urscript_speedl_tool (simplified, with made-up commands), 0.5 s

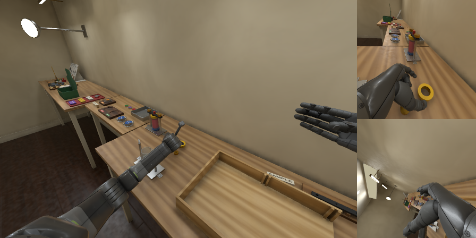R 307 142 269, -94 -15 32, 30 11 95, 96, tips 15 -12 123, 21 106 124, 4 106 125, -13 107 122, -28 104 102. L -11 530 675, 47 71 52, 75 0 -67, 46, tips 15 -5 125, 15 -88 126, 6 -44 74, -10 -40 66, -21 -39 59. Base. Head 27 29. Camera 597, 0 49 87, 100 0 0

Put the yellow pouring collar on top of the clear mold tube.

right: speedl(in_tool([0.000, 0.001, 0.000, 0.00, 0.00, 0.00]), a=5)
right: rq_move(0)
right: set_thumb([0.000, 0.000, 0.000])
right: set_index([0.000, 0.000, 0.000])
right: set_middle([0.000, 0.000, 0.000])
right: set_ring([0.000, 0.000, 0.000])
right: set_little([0.000, 0.000, 0.000])
left: speedl(in_tool([-0.013, -0.002, 0.090, 0.00, 0.00, 0.00]), a=5)
left: rq_move(133)
left: set_thumb([0.000, 0.000, 0.000])
left: set_index([0.000, 0.000, 0.000])
left: set_middle([0.000, 0.000, 0.000])
left: set_ring([0.000, 0.000, 0.000])
left: set_little([0.000, 0.000, 0.000])
set_base([0.000, 0.000, 0.000])
set_head([0.00, 0.00])
